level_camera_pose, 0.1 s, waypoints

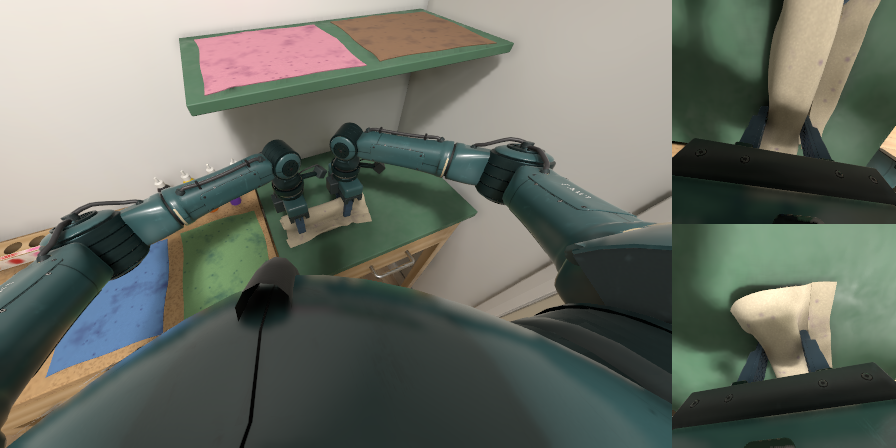R 20 492 419, -2 100 0, 39 0 -92, 43. L -102 493 363, 3 100 1, 39 -1 -92, 43. Base. Head -13 54. Camera 1308, 0 81 59, 100 0 0
R505623355498600500539500408043 L475623341503600501539499408043 B500500500 E500500

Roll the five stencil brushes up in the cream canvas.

R505623355498600501539501408040 L475623341502600500539499408040
